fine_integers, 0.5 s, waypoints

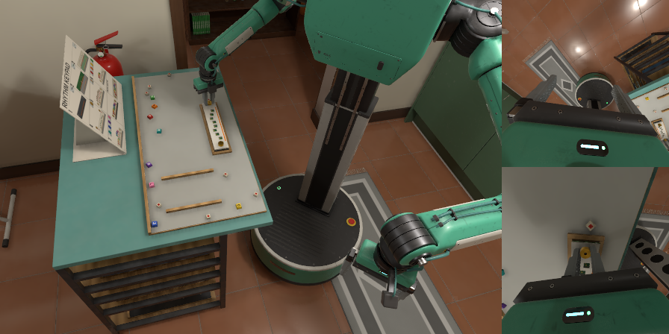R 76 -545 51, 0 0 -100, -86 51 0, 20. L 629 246 303, 0 1 -100, 0 -100 -1, 110. Base. Camera 1039 115 1063, -57 -26 -78, -48 87 6
7566,-54475,5053,15542,-27288,-35,1968,62921,24550,30348,-31365,25,28,11000,0,0,0

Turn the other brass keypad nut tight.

7709,-54430,5090,-2041,-31375,80,1065,62929,24602,30338,-31366,24,24,11000,-1,-10,-6
